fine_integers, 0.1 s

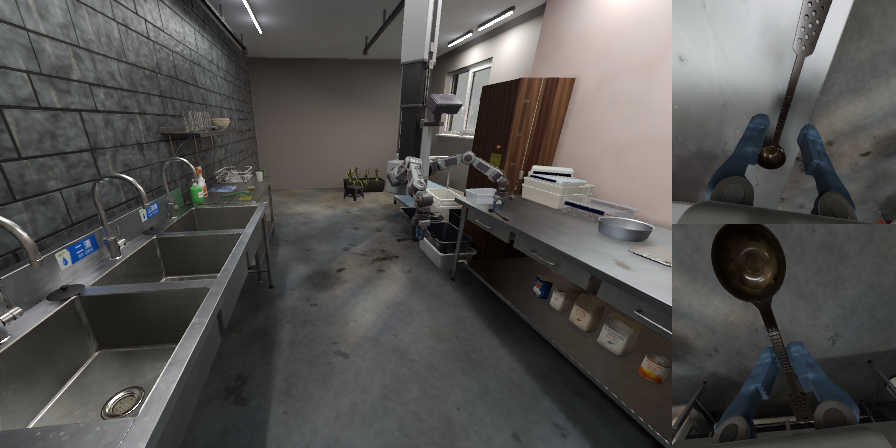R 394 -552 902, 0 -1 -100, 82 -57 0, 7. L 496 366 851, 0 0 -100, -68 -73 0, 28. Base. Camera 913 -1657 1408, -65 67 -36, 72 69 -1
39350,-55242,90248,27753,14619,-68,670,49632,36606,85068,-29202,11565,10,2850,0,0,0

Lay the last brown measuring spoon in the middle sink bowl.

39354,-55253,90261,27755,14620,-65,448,50603,35739,82068,-29192,11561,-12,2850,-3,12,-2
